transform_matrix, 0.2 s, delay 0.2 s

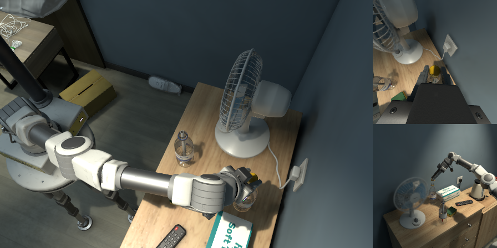R 756 59 268, 32 56 -76, 87 -49 1, 30. Camera 721 -240 1032, -22 44 -87, 93 37 -4
matrix: 0.371 0.870 0.324 0.756 0.667 -0.493 0.559 0.059 0.646 0.008 -0.763 0.268; gripper: 0.030

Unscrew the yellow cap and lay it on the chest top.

matrix: 0.407 0.845 0.346 0.700 0.645 -0.535 0.546 0.049 0.646 0.001 -0.763 0.279; gripper: 0.021
